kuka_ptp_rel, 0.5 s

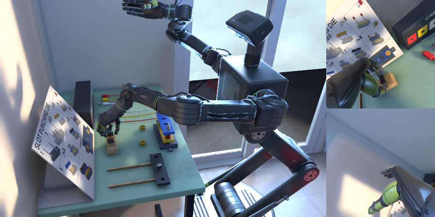R joints 116 53 -61 123 -144 89 -24, 468 -206 564, 85 51 17, 51 -86 2, 96, tips 15 -12 123, 21 106 124, 4 106 125, -13 107 122, -28 104 102. L joints 99 4 -105 67 69 -65 72, 621 -39 68, 0 0 -100, -100 -1 0, 32, tips 15 -21 125, 24 -69 126, 7 -66 126, -10 -40 66, -22 -39 60. Torso joints 305. Camera 608 1001 815, -18 -83 -52, -98 21 0

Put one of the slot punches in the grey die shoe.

L: PTP_REL {A1 -0.04, A2 0.02, A3 -0.03, A4 -0.05, A5 -0.02, A6 0.06, A7 -0.04}
L: GRIP(8.1)
L: SET_thumb({thumb_x 0.1, thumb_y -3.9, thumb_z -0.8})
L: SET_index({index_x 0.1, index_y 5.8, index_z -0.8})
L: SET_middle({middle_x -0.8, middle_y 5.4, middle_z -1.1})
